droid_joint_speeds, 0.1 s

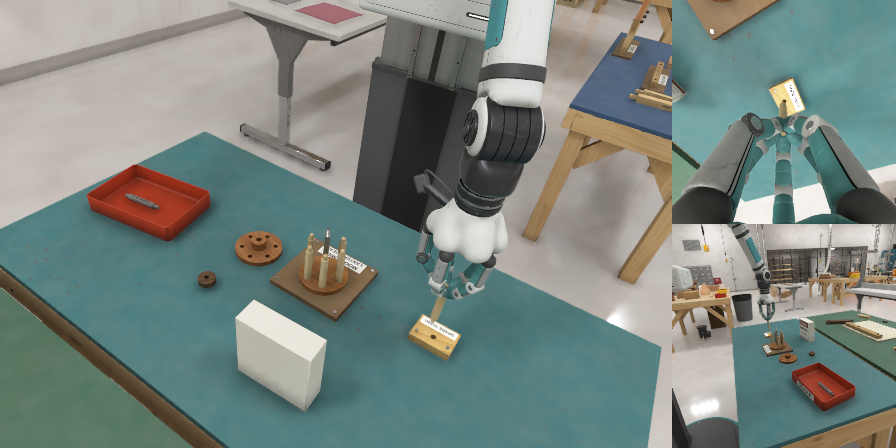R joints -29 54 97 -1 29 -67, 532 264 128, 0 -1 -100, -12 99 -1, 3, tips 0 -10 146, 9 -3 147, 5 8 146, -6 7 146, -10 -4 145. Torso joints 807. Camera 1054 316 617, -70 -33 -63, -49 87 10

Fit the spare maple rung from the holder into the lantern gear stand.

[0.22, -0.26, 0.61, -0.01, -0.35, -0.21, 1.00, 0.000, 0.000, 0.000, 0.000, 0.000, 0.000, 0.000, 0.000, 0.000, 0.000, 0.000, 0.000, 0.000, 0.000, 0.000, 0.000]
